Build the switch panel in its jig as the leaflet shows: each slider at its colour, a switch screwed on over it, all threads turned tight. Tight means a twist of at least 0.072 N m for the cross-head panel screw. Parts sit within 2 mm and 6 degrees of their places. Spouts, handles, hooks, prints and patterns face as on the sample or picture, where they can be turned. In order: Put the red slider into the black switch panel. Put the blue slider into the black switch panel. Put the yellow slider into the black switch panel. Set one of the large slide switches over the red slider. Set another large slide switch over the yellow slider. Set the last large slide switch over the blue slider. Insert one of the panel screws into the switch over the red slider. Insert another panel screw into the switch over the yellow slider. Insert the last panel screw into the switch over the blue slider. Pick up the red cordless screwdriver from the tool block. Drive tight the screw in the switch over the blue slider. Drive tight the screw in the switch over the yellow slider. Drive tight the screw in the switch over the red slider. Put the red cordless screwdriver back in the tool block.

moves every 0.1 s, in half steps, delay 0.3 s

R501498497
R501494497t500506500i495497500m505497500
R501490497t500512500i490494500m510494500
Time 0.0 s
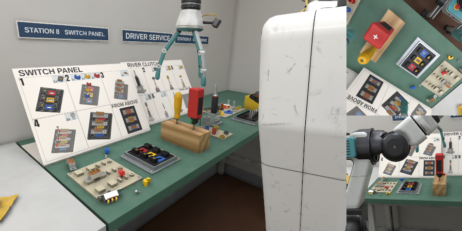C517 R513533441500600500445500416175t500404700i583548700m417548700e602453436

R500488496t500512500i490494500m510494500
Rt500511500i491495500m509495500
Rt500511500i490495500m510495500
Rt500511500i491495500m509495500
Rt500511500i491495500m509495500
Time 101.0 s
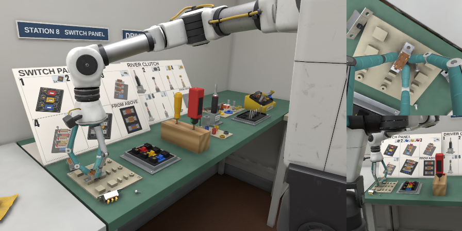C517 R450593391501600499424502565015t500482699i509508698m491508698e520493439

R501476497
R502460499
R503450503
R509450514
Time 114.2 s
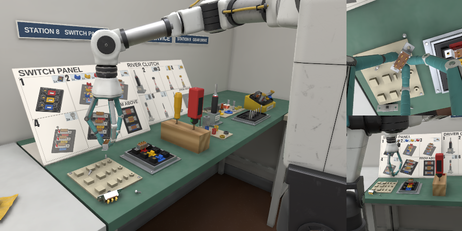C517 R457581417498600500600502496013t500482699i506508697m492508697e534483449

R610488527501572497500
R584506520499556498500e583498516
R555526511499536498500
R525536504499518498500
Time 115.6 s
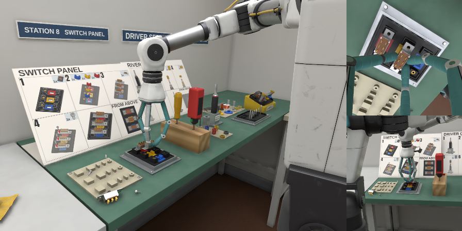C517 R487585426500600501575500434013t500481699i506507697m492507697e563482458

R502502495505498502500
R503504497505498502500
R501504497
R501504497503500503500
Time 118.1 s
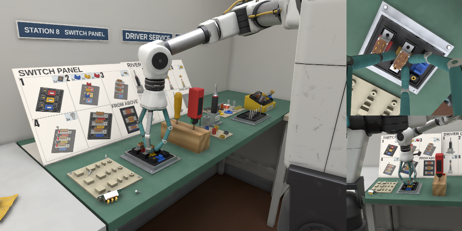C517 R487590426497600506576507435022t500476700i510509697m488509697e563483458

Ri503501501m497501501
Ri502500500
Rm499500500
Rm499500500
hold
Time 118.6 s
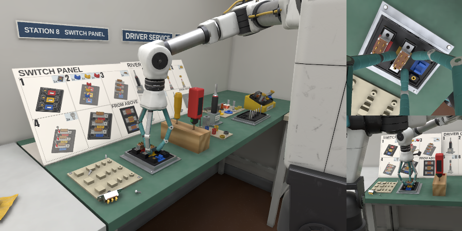C517 R487590425497600506576507435031t500478699i519511699m482511699e563483458

hold
R499488498
R501476497
R500456494503500501500
R496444482503502503500t500497500i503501500m497501500
R484450452510506509500t500491500i507504500m493504500e476474494
R471466417516510515500i507504500m493504500e443476489
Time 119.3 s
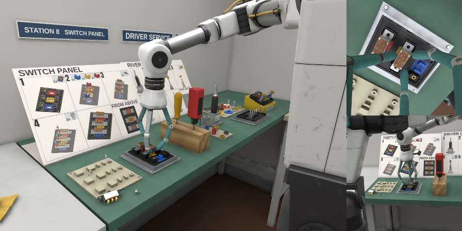C517 R487589426497600506576507435032t500478699i519511699m481511699e563483458

R462484386524512519500e398482478
R456496371527514522500e367496464
R453502364526516524500e345506445
R455504361527516526500e335516429
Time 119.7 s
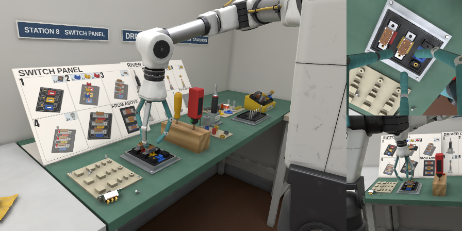C517 R484581420492599511574513434046t500470700i525514699m475515699e559479457

R455504361526516529500e328522406
R455504363526516529500e333534389
R457506373523514528500e347534376
R462510386520512525500e374542379
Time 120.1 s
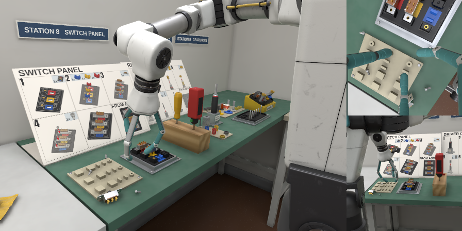C517 R476581399481594528565533432049t500469700i527515699m473515699e534479448

R473522416514508520500e414542406
R485536448509506512500
R495540476
R499534492
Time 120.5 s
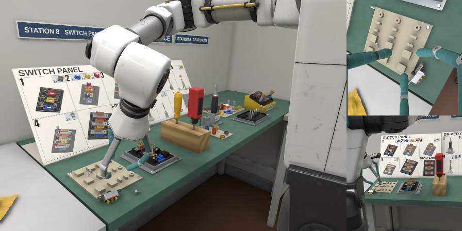C517 R468582378470585542553552433049t500469700i527515699m473515699e507484428

R501520497501500502500
hold
R501502497
hold
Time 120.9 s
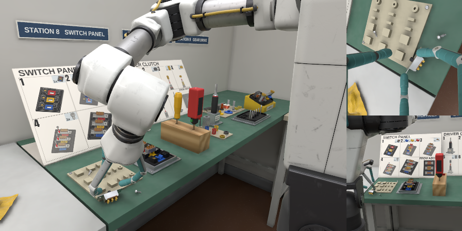C517 R466587372467582546548557433049t500469700i527515699m473516699e500491419

hold
R501504497
R501512497
R501520497
R499524498500498500500
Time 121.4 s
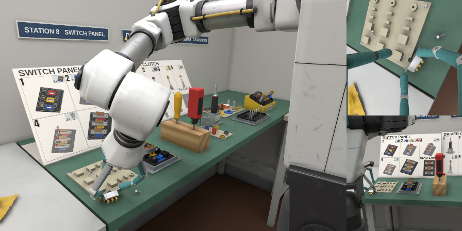C517 R466589372466582546547558433049t500469700i527515699m473516699e500492419

R499524498
R500524500
Rm501503502
hold
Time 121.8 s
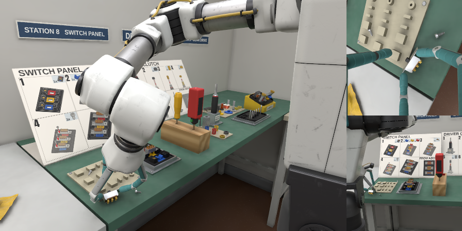C517 R466591372466582546548558433048t500469700i527515699m474513698e500494418

Rm501499500
hold
hold
hold
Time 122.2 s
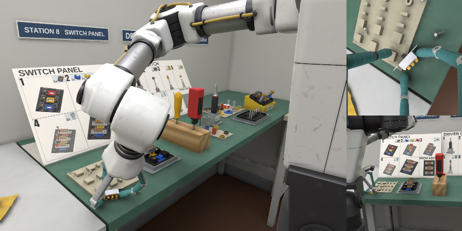C517 R466595372466582546548557434050t500469700i527515699m473516700e500496418

Rt500505500i496498500m505497500
hold
Rt500505500i496498500m505497500
Rt500501500i499499500
Rt500505499i495497499m506497498
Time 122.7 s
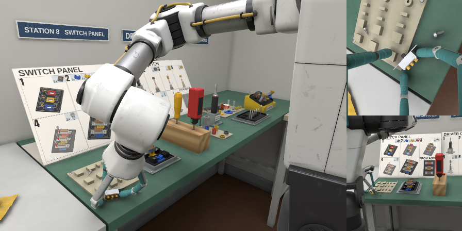C517 R466595372466582546548557434047t500470700i526515699m474515700e500496418

Ri495497499
Rt500504499i495497499m505497499
Rt500498501i499500501m498502501
Rm497502501
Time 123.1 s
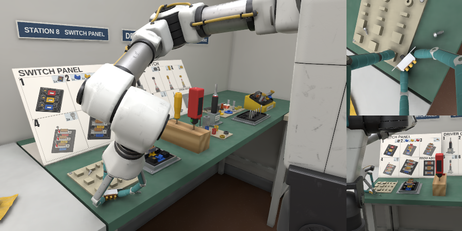C517 R466595372466582546548557434036t500476699i522513699m480512699e500496418

Ri500501501m498503501
Ri500501500m499501500
hold
Rm501499500
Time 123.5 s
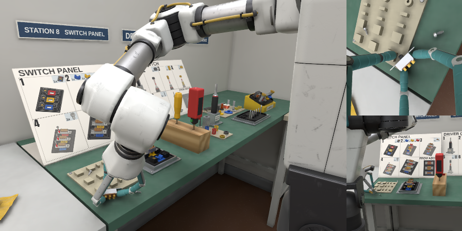C517 R466595372466582546548557434034t500477699i521512700m479512699e500496418

R501490497
R499480498
R500462500
R500452500499500498500i500499500e506462515
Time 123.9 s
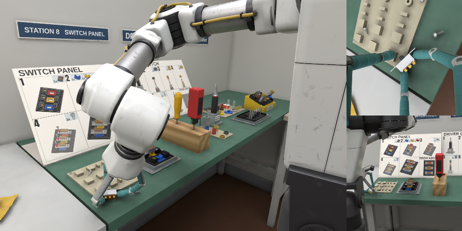C517 R466595372466582546548557434036t500476700i521512700m479513700e500496418

R499450503495498493500
R496456506489496487500
R493468515478490476500
R488476526467486468500
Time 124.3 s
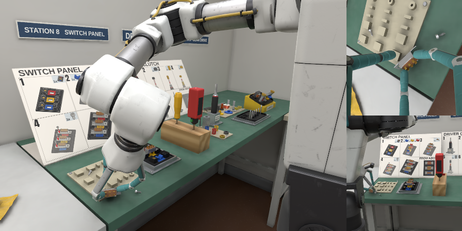C517 R466590373466582546548557434035t500476700i521512700m479512700e500493419

R485482533457480460500
R482484537452478458500
R480488533454478462500
R483494530458480467500
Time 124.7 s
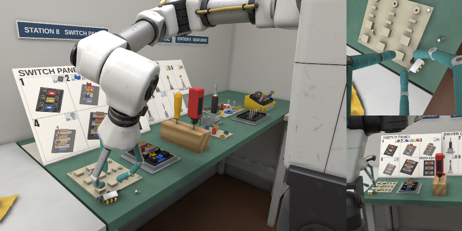C517 R466585374474590536558544431035t500476700i521512700m480512700e507487428

R488512519468486478500
R493530511480490486500
R498538501
R499532498497498499500
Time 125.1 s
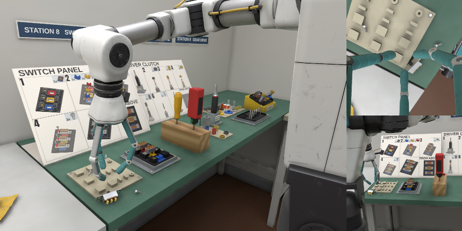C517 R464583379494599509572510432035t500476700i521512700m480512700e520487440

hold
R499508498
hold
hold
